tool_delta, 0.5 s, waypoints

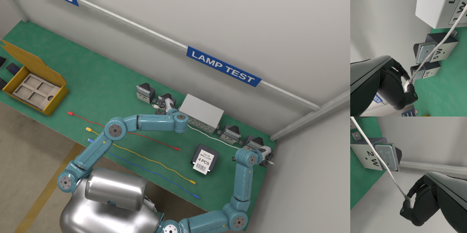R 535 1097 187, 60 67 -44, 59 -1 81, 2, tips 18 34 107, 18 57 108, 7 45 64. L -27 1095 465, -75 64 17, -22 0 -97, 5, tips 18 -32 106, 18 -60 108, 6 -45 64. Base. Camera 1289, 6 93 35, 100 -6 0

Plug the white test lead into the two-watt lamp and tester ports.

R501496497496500491498t500504498i500496497m500500500 L505506493507502508495t500496499i500505498m500500500 B500500500
